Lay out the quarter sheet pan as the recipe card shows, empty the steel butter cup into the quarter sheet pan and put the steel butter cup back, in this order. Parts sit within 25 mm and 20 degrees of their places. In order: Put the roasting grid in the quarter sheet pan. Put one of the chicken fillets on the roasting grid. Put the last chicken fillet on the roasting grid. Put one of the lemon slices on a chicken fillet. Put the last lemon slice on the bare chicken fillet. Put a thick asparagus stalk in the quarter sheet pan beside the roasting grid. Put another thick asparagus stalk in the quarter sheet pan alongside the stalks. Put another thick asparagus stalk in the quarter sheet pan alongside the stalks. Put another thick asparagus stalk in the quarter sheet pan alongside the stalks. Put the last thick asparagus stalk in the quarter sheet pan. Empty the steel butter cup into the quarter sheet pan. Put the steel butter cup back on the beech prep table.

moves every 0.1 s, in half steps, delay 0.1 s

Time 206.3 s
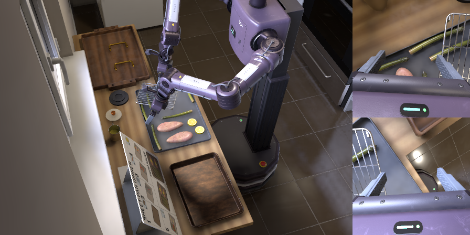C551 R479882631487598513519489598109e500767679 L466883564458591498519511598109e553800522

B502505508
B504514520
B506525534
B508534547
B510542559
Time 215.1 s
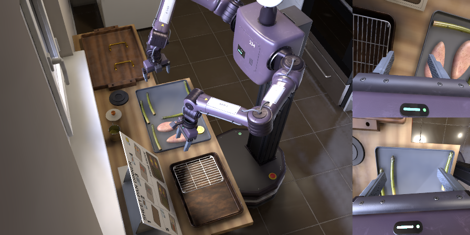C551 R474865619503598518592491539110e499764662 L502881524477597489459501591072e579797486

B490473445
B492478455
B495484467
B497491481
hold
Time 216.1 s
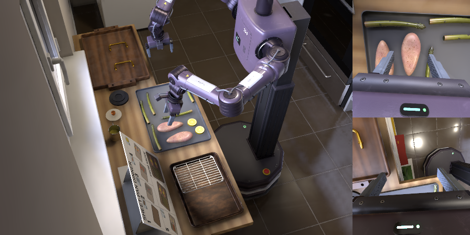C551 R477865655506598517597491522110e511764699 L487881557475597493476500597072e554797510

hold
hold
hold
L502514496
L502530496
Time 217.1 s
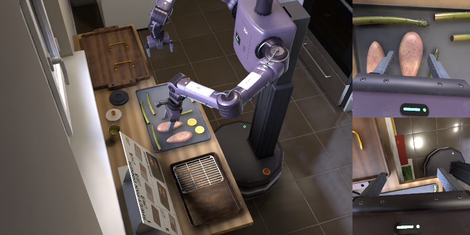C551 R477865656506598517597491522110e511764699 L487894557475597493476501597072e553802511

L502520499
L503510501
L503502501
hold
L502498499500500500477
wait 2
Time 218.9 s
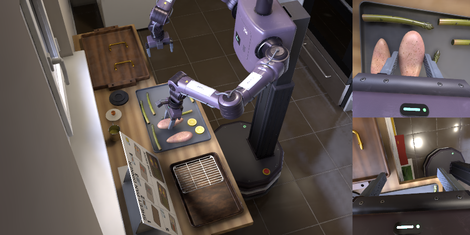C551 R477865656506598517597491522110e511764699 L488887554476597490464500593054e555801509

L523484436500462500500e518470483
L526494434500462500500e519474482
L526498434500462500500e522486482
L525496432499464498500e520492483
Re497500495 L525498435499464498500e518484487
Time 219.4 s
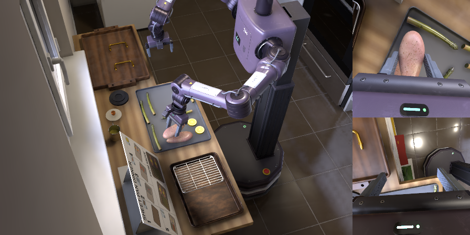C551 R477865656506598517597491522110e511764699 L494884536481597482432500574054e561793504

L525498435500462500500e516486488
L526498437500462500500e522494487
L527498436500462500500e517488490
L527498436498462501500e514486492
L525496435498464501500e514496492
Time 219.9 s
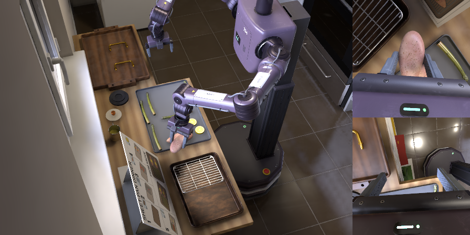C551 R477865656506598517597491522110e511764699 L501884518489597477411500545054e568790499

L527498436500464500500e514500492
L527498436500462500500
L526496437500462500500
L526498437500462500500
L526500437500462500500
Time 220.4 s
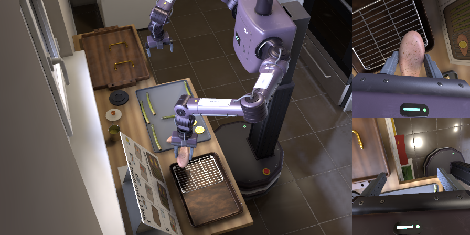C551 R477865656506598517597491522110e511764699 L507884500498597474401500510054e574789496

L527502438499464498500
L524506442497466499500
L523510447498466501500
L517514462500474500500
L512514477500482500500
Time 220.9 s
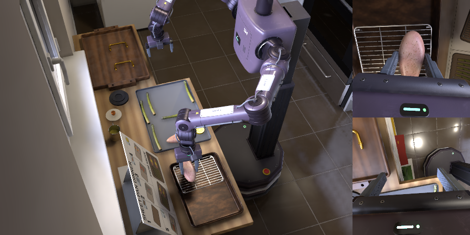C551 R477865656506598517597491522110e511764699 L514886483507597475403500475054e577791495

L507508492
hold
hold
hold
L501498502500498500500
L501506502500500500500
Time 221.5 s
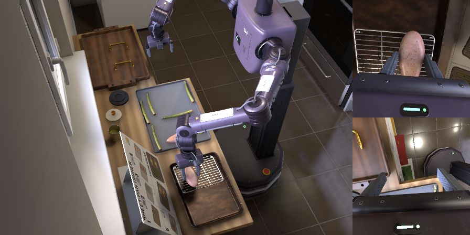C551 R477865656506598517597491522110e511764699 L515888479509597476405501468054e577792495

L502518503
L504526502500502500500
L504524502
L501516502499502503512
Le490498503
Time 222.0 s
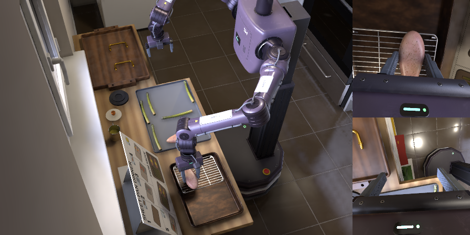C551 R477865656506598517597491522110e511764699 L515893479509597476405501468054e576795495

L502498503500500500500
hold
hold
hold
L503498501
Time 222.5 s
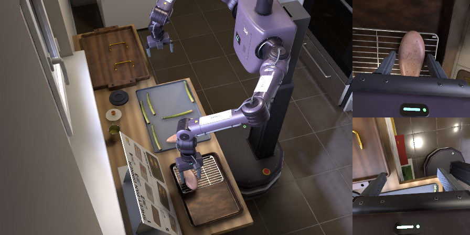C551 R477865656506598517597491522110e511764699 L515894479508597476405500469066e575794495

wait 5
L500496504
hold
hold
L502498503
hold
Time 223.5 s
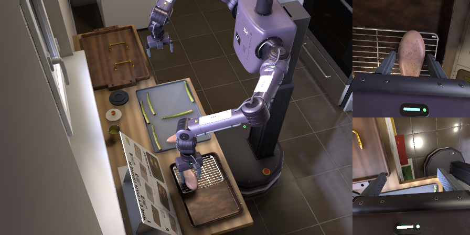C551 R477865656506598517597491522110e511764699 L515894480508597476405500469066e575794495

L504494502
L502478503
L500460504500504500500
L497454515503516501500
L497462527505526501500
L494474538508532502500
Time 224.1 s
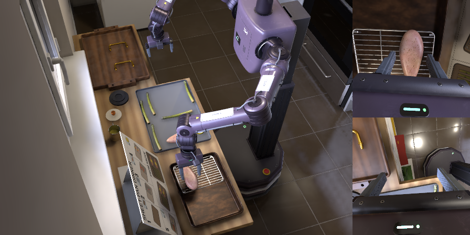C551 R477865656506598517597491522110e511764699 L514887481507597476403500474066e578791494

L493484548508536502500
L492492553509536499500
L490498554509534499500
L490498554509534499500
L493498555509536499500
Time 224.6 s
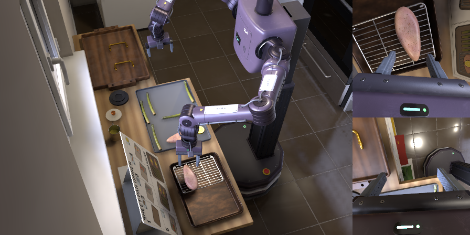C551 R477865656506598517597491522110e511764699 L512884494499599483400500507066e581790493

L493498555508536498500e487492505
L494500554508536498500
L493498555508534498500
L494498554508534498500
L494498554507536496500
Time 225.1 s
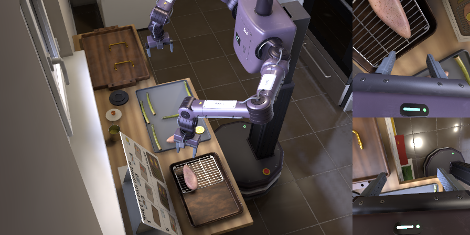C551 R477865656506598517597491522110e511764699 L509884508497600491408500540066e578789494

L494500554507536496500
L494500554507534496500
L494498554506534494500
L494496554506534494500
L494498554506536494500
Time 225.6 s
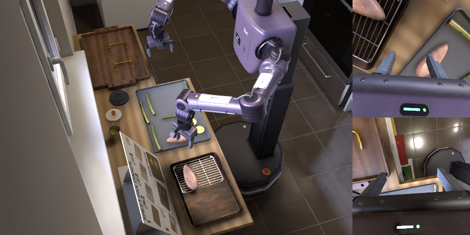C551 R477865656506598517597491522110e511764699 L507884523499600498427501568066e572789497

L496502553506536494500e460494523
L495506551506534494500
L497514546505534493500
L498522540505532493500
L499522531501526495500
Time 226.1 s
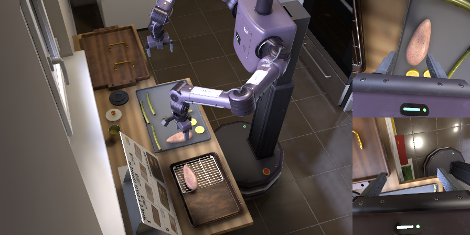C551 R477865656506598517597491522110e511763699 L506886537506600503454500589066e562788503

L499518519501520497500
L501510509502510499500
hold
L504500500500500500500
hold
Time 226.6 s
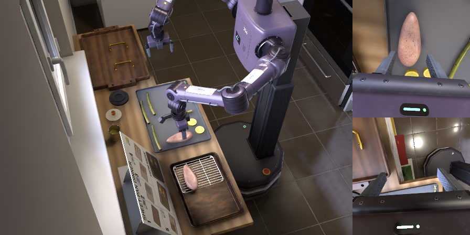C551 R477865656506598517597491522110e511763699 L505890542510599503468500595066e557790507

hold
hold
L503510501
L504522500500498500500
L504528500
L502528499
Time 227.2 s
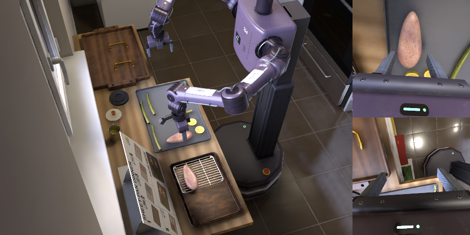C551 R477865656506598517597491522110e511763699 L505893542510599503468500595066e557791507

L502524499
L503516501
hold
hold
L502498499500500500483
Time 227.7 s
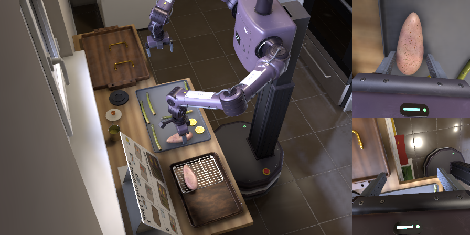C551 R477865656506598517597491522110e511763699 L506898542510599503468500595066e556794508

hold
L501500502
hold
hold
hold
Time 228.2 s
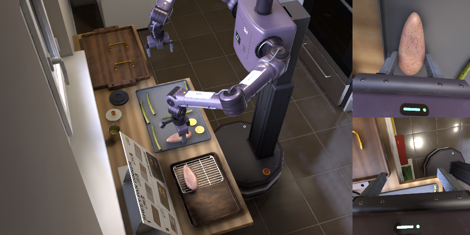C551 R477865656506598517597491522110e511763699 L505898542510599503468500595057e556794508

hold
hold
L503498501501500502494
L503494501
L503478498
L503460498500504500500
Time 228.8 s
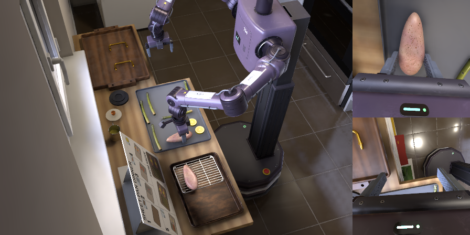C551 R477865656506598517597491522110e511763699 L506898542510599504468500595054e556794508

L508452493500516500500
L510452485500526500500
L516458477499532498500e509468495
L522466466499536498500
L526478457500536500500
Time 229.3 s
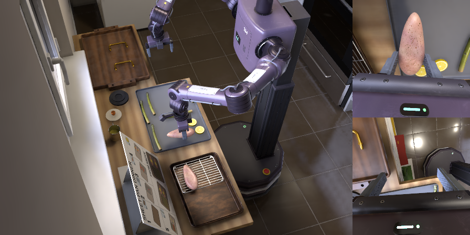C551 R477865656506598517597491522110e511764699 L508886538510599501489500599054e560787505

L528488453500536500500
L530494452500536500500
L530496452500534500500
L530500452500534500500
L528498453500536500500
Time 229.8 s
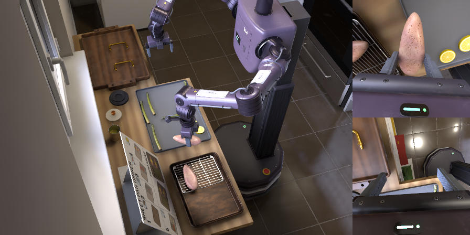C551 R477865656506598517597491522110e511764699 L515884524510599498523500597054e569784499

L529498455500536500500
L529498455498536501500
L528498453498536501500
L528498453499534498500e529492490
L528498453500534500500e532490491
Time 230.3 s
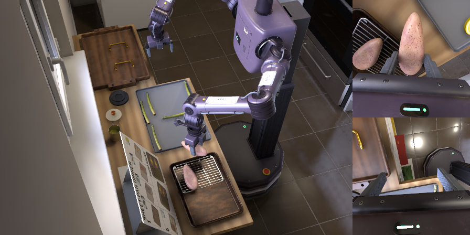C551 R477865656506598517597491522110e511764699 L522884512509599495552500585054e579783494

L528498453500536500500e533498490
L529498455500536500500
L529498455500536500500
L527500454500536500500
L527502454499534498500e534516492
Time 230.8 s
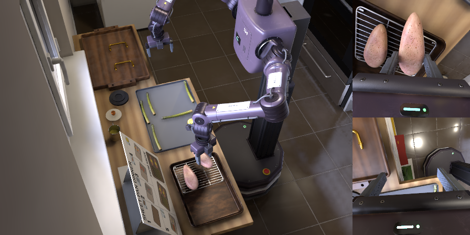C551 R477865656506598517597491522110e511764699 L530884498506600492580500560054e591782491

L526506457498532501500e533528493
L524512465498530501500e529522495
L519514473500526500500e517514497
L512512484500518500500
L504506495500508500500
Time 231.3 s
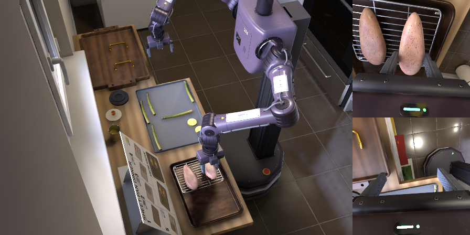C551 R477865656506598517597491522110e511764699 L536887487504599491594500535054e600788489

hold
hold
hold
L504512502500504500500
L504526502500506500500
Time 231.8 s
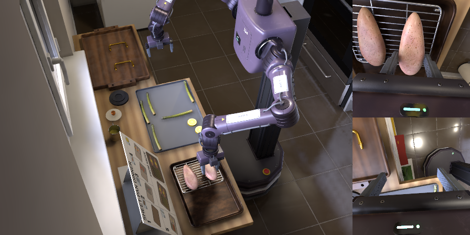C551 R477865656506598517597491522110e511764699 L536888487503599490594500533054e601788489

L502526503
L502520503498500501512e493510500
L499510503e493514500
L502502503500500500500e496504500
hold
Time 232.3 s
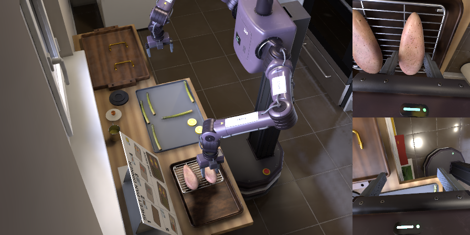C551 R477865656506598517597491522110e511764699 L536895487503599490595500531054e599791489

hold
hold
L501478502
L500458507501498502492
L494448534506490503500
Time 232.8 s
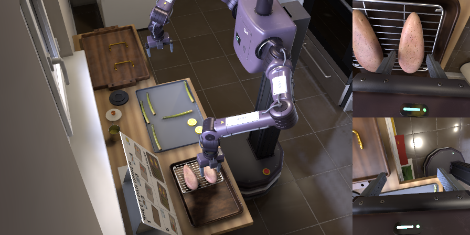C551 R477865656506598517597491522110e511764699 L536891487503599490595500531066e600790489

L490452562511482503500
L481470583513476506500
L477490596516474507500
L477498604516474507500
L477498604514474508500
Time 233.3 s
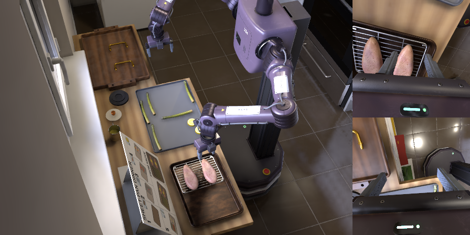C551 R477865656506598517597491522110e511764699 L532884507499600502587500549058e601789489

L477498604515474510500e472498504
L476498602513476511500e470498504
L475498600513476511500e469500502
L476498602514474513500e465504507
L474498603513474514500e458504508
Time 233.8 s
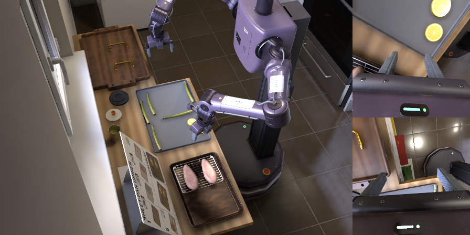C551 R477865656506598517597491522110e511764699 L524883536487598513572500569058e593789490

L474498598510474513500
L475504596510476513500
L479514587510478513500
L484522565509480511500
L491528540505486509500
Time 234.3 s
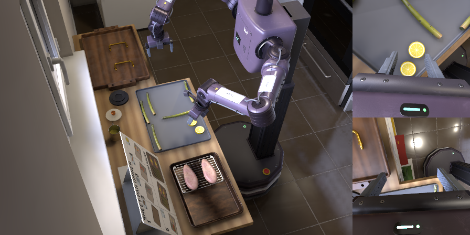C551 R477865656506598517597491522110e511764699 L517886561473595518555500584058e580792493

L498518520503492505500
hold
hold
L502500499
L502502499
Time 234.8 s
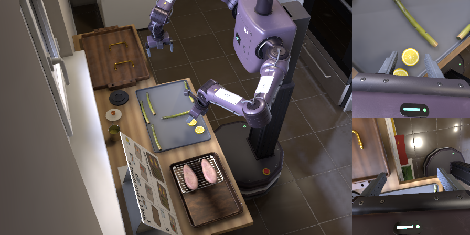C551 R477865656506598517597491522110e511764699 L517889565469593518550500587058e577795495

L502512499
L503522501
L503528501e490510506
L503530501e490510503
L503524501e494510501
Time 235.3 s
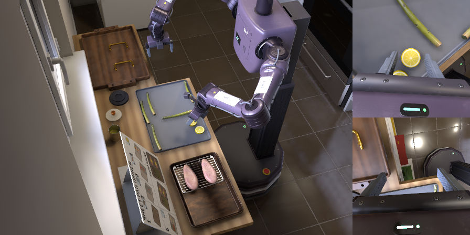C551 R477865656506598517597491522110e511764699 L517894565469593518550500587058e576797495

L503516501e495508503
L502508499e496502500
hold
hold
L501498502501500502481
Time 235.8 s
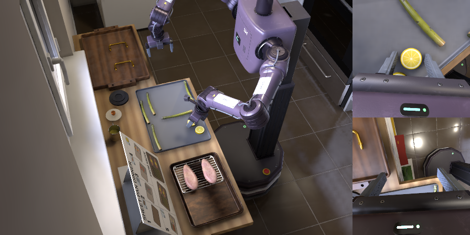C551 R477865656506598517597491522110e511764699 L517898565469593518550500586058e575799496

hold
hold
hold
hold
hold
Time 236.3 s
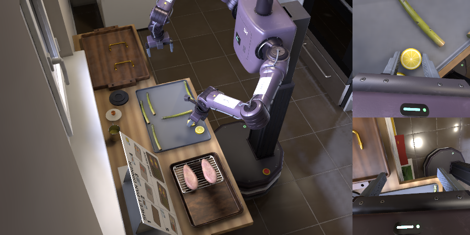C551 R477865656506598517597491522110e511764699 L517898565468593519550500586045e576799495

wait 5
L502500499
hold
hold
hold
L502480499
L504456495
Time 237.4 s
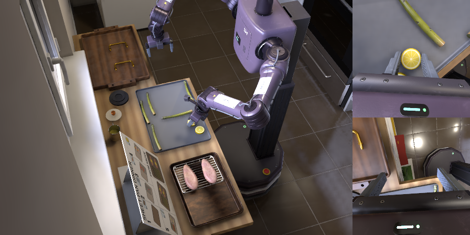C551 R477865656506598517597491522110e511764699 L517898564469593518550500587042e576799495

L507438480
L512432461
L519450433
L523476412
L524492403
